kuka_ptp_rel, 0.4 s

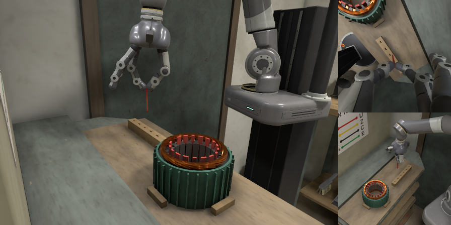R joints 41 11 53 111 -32 69 19, 529 44 221, 7 -3 -100, 93 -35 8, 0, tips 0 -12 175, 30 94 177, 0 10 178, -30 96 176. Torso joints 735. Camera 713 689 363, -35 -88 -33, -93 36 3

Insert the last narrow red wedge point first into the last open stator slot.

PTP_REL {A1 -11.44, A2 2.66, A3 -0.70, A4 -2.19, A5 -4.41, A6 2.55, A7 27.02}
